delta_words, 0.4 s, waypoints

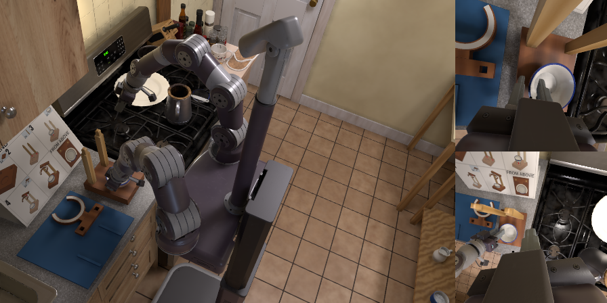R -279 1120 1131, -41 91 0, -1 -1 100, 0. L -290 1370 944, -31 91 29, 37 -16 91, 28. Base. Camera 2355, 10 76 65, 99 -13 0

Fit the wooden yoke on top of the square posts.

R right 0 L right 6 up 36 near 13 tipaway 1 ccw 4 tipleft 3 B500500500
